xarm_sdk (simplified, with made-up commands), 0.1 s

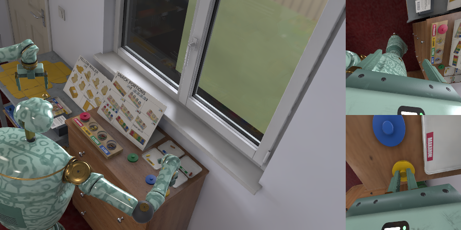R 318 -572 974, -1 0 -100, 88 -47 -1, 18. L 339 175 1331, 0 0 -100, 61 -79 0, 110. Base. Camera -742 -743 2404, 74 15 -65, 32 -93 16
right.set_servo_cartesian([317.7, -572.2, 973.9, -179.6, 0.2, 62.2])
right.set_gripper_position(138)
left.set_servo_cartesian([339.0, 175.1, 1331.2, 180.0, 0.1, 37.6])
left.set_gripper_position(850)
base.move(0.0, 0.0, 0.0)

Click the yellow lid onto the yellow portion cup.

right.set_servo_cartesian([317.9, -572.3, 979.7, -179.6, 0.2, 62.2])
right.set_gripper_position(78)
left.set_servo_cartesian([338.9, 175.0, 1331.3, 179.9, 0.1, 37.6])
